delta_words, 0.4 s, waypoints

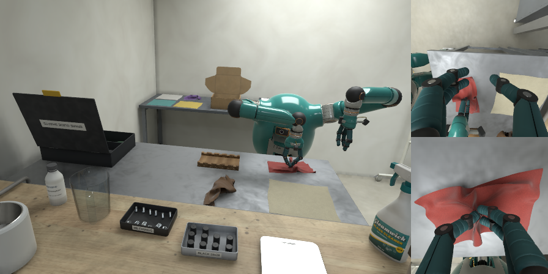R 456 591 1210, 0 100 0, -99 0 16, 0, tips 0 -8 145, 12 4 146, -12 7 146. L 650 447 1123, 0 100 0, -16 0 -99, 37, tips 0 27 145, 12 -26 146, -12 -26 147. Base. Camera 621, 1 36 93, 100 -3 0

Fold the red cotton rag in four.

R up 22t500505497i500495498m500498499 L right 0t500500500i500500500m500500500 B500500500
